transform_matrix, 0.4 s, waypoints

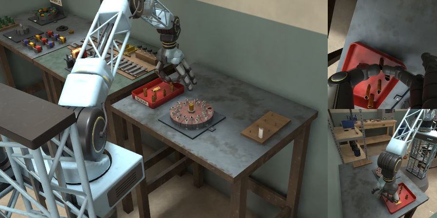R 876 285 866, 0 0 -100, 22 -98 0, 3, tips 0 -17 160, 30 99 175, 0 10 162, -30 100 175. Camera -485 -715 1814, 66 52 -54, 58 -81 -7
matrix: 0.976 0.219 0.002 0.876 0.219 -0.976 -0.002 0.285 0.002 0.002 -1.000 0.866; gripper: 0.003; thumb: 0.000 -0.017 0.160; index: 0.030 0.099 0.175; middle: 0.000 0.010 0.162; ring: -0.030 0.100 0.175

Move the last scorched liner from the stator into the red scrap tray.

matrix: 0.976 0.219 0.001 0.875 0.219 -0.976 -0.002 0.283 0.000 0.002 -1.000 0.882; gripper: 0.008; thumb: 0.000 -0.018 0.159; index: 0.030 0.102 0.174; middle: 0.000 0.013 0.162; ring: -0.030 0.102 0.173
